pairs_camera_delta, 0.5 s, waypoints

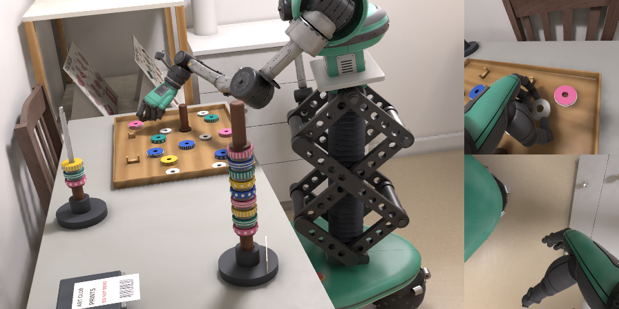R 351 -35 2305, 74 67 11, -54 48 69, 96, tips 15 -12 123, 21 106 124, 4 106 125, -13 107 122, -28 104 102. L -263 -112 1912, -21 77 61, 65 -35 67, 20, tips 16 -22 106, 17 -71 107, 6 -44 67, -10 -40 59, -21 -39 53. Base. Camera 1460, -7 -91 -41

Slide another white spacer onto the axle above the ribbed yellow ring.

R: position x=+0 y=+0 z=+0 thumb thumb_x=+0 thumb_y=+0 thumb_z=+0 index index_x=+0 index_y=+0 index_z=+0 ring ring_x=+0 ring_y=+0 ring_z=+0 | L: position x=-19 y=-9 z=-129 rotation rx=-0.2 ry=-4.2 rz=-1.8 grip=-15 thumb thumb_x=+1 thumb_y=-3 thumb_z=-1 index index_x=+1 index_y=+4 index_z=+0 middle middle_x=+0 middle_y=+0 middle_z=-1 ring ring_x=+0 ring_y=-1 ring_z=-1 little little_x=+0 little_y=-1 little_z=+0 | base forward=+0 left=+0 turn_left=+0.0
